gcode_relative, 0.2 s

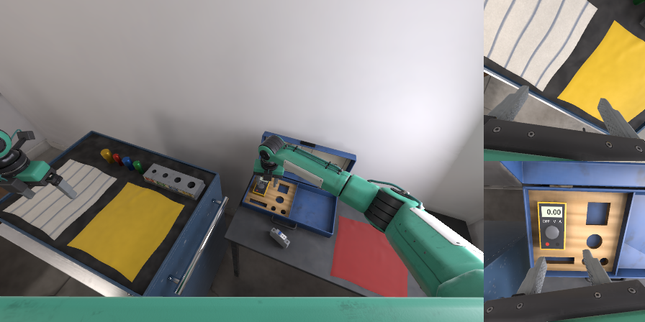R 624 -100 115, 1 -1 -100, -18 -98 1, 58. L 441 545 321, 0 0 -100, 0 -100 0, 110. Base. Head 0 49. Camera 133 3 828, 65 0 -76, 0 -100 0

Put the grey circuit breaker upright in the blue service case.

T1 G91 G1 X-46.3 Y-10.7 Z2.2 A0.0 B0.0 C13.7 S56.1
T2 G91 G1 X-0.2 Y-0.3 Z0.2
